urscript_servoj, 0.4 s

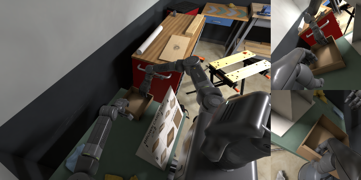R joints 81 68 -109 70 134 -66 -101, 408 -444 836, -3 -5 -100, 8 100 -5, 7, tips 16 37 123, 21 58 125, 5 60 123, -13 58 122, -27 59 109. L joints 84 9 -91 84 90 -41 -9, 441 -169 972, 2 -16 -99, -15 98 -16, 56, tips 15 -11 124, 21 -82 125, 4 -83 125, -12 -83 122, -27 -85 109. Torso joints 326. Base. Camera 167 184 1689, 31 -57 -76, -89 -46 -2
servoj([1.4203, 1.1947, -1.9056, 1.2256, 2.3418, -1.1441, -1.7672]) # right
rq_move(238) # right
set_thumb([0.016, 0.037, 0.123]) # right
set_index([0.021, 0.058, 0.125]) # right
set_middle([0.005, 0.060, 0.123]) # right
set_ring([-0.013, 0.058, 0.122]) # right
set_little([-0.027, 0.059, 0.109]) # right
servoj([1.4697, 0.1602, -1.5918, 1.4699, 1.5769, -0.7196, -0.1568]) # left
rq_move(105) # left
set_thumb([0.015, -0.011, 0.124]) # left
set_index([0.021, -0.082, 0.125]) # left
set_middle([0.004, -0.083, 0.125]) # left
set_ring([-0.012, -0.083, 0.122]) # left
set_little([-0.027, -0.085, 0.109]) # left
set_torso([0.326])
set_base([0.000, 0.000, 0.0000])

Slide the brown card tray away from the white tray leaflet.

servoj([1.4248, 1.1106, -1.9346, 1.0565, 2.4058, -1.2186, -1.8714]) # right
rq_move(255) # right
set_thumb([0.017, 0.045, 0.121]) # right
set_index([0.021, 0.051, 0.122]) # right
set_middle([0.005, 0.059, 0.123]) # right
set_ring([-0.012, 0.056, 0.121]) # right
set_little([-0.027, 0.058, 0.109]) # right
servoj([1.4688, 0.1595, -1.5920, 1.4684, 1.5773, -0.7194, -0.1578]) # left
rq_move(104) # left
set_ring([-0.012, -0.082, 0.122]) # left
set_little([-0.027, -0.084, 0.109]) # left
set_base([0.000, 0.000, -0.0007])
